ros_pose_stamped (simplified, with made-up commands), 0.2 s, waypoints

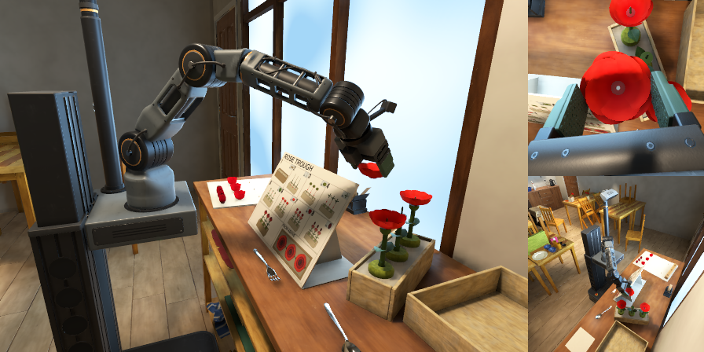R 567 -358 320, 63 19 -76, 28 -96 -1, 73. Base. Camera 91 -939 500, 32 90 -28, 94 -33 0
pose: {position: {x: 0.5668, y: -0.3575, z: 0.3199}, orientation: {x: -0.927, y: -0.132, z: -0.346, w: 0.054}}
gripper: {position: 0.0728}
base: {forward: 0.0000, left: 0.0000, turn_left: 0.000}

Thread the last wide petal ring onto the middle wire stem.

pose: {position: {x: 0.5630, y: -0.3986, z: 0.2899}, orientation: {x: -0.931, y: -0.109, z: -0.347, w: 0.045}}
gripper: {position: 0.0626}
